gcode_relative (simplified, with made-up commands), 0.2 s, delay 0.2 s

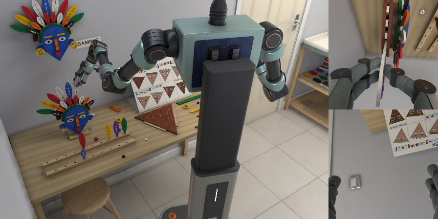R 527 -238 1225, 77 19 -60, -15 98 12, 126, tips 0 -75 146, 12 74 147, -12 74 147. L 497 591 1095, -13 58 -81, -95 -30 -6, 0, tips 0 7 145, 12 -8 146, -12 -9 146. Base. Camera -1027 452 1979, 79 -18 -58, -22 -98 1

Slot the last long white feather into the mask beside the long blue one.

T2 G91 G1 X-0.3 Y0.2 Z-2.5
